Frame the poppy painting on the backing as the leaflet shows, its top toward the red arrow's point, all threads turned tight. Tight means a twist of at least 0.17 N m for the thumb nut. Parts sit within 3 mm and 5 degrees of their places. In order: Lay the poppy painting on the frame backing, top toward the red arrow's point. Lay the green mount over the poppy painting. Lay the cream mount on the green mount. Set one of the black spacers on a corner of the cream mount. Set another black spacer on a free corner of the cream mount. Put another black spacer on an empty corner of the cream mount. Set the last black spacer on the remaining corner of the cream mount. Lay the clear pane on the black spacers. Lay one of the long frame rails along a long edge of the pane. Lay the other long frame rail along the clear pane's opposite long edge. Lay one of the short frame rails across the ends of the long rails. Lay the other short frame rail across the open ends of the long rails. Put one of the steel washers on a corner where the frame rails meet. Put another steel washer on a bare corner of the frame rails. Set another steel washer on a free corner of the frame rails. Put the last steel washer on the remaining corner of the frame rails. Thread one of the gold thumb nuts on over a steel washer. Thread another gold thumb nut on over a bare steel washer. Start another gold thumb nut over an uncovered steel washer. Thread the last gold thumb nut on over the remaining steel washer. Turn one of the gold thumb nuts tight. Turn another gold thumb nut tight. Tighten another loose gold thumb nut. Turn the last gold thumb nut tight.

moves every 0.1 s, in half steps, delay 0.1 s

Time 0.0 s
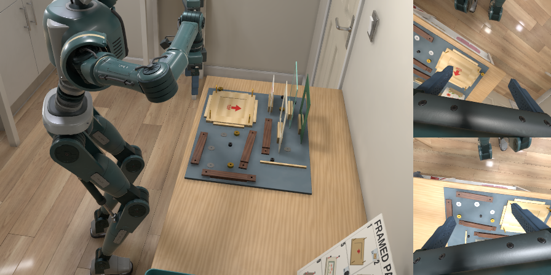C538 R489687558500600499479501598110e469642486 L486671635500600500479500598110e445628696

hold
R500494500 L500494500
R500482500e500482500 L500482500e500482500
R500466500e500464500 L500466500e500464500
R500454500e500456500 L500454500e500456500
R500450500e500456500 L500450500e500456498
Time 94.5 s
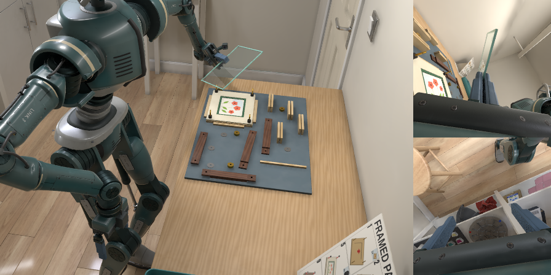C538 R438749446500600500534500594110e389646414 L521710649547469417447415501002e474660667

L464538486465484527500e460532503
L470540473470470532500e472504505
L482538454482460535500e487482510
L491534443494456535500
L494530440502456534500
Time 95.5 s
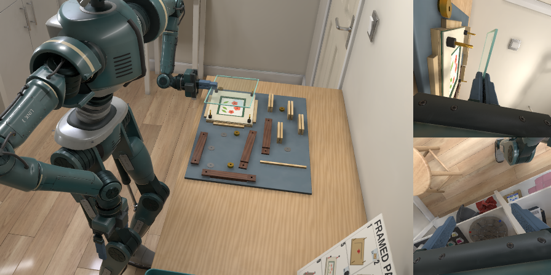C538 R438749446500600500534500594110e389647414 L513728626597495478495400501002e466662669

L500512486501490506500
L501512494
L499512496
L500512498
L500506500
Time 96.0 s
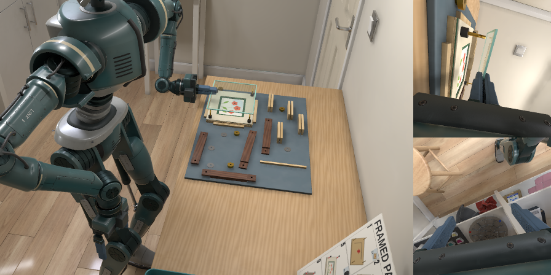C538 R438749446500600500534500594110e389647414 L513732623599499484499400500002e464666668

hold
hold
L498502500500498500500
L498504500
L498506500500498500500
L500508500
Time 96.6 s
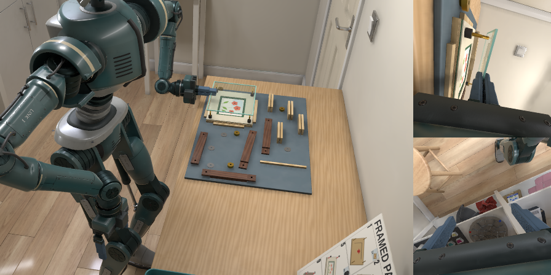C538 R438749446500600500534500594110e389647414 L513733623599500485500400500002e464668667

L500510500
L500510500
L500510500
L500508500
L500508500
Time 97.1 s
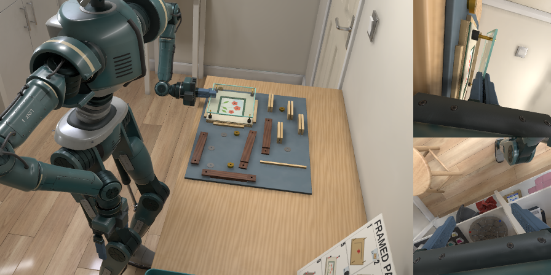C538 R438749446500600500534500594110e389647414 L513736623599500486500400500002e462670667

L500508500
L500510498
L500510498
L500496502500500500500
hold
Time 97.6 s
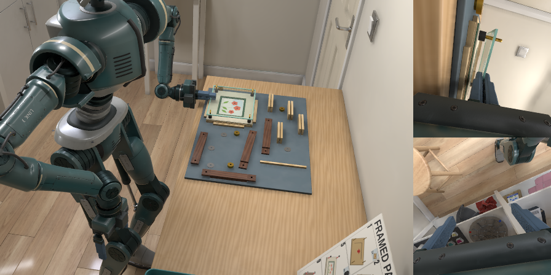C538 R438749446500600500534500594110e389647414 L513738623599500486500400500002e462672666

hold
L500498500500500498500
hold
L500500500
hold
L502496498
L502494498
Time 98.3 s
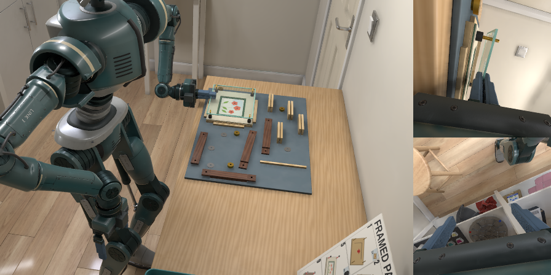C538 R438749446500600500534500594110e389647414 L513737623599499486499400500002e462671666

hold
L500496500
L500500500
L500506500
L500510498
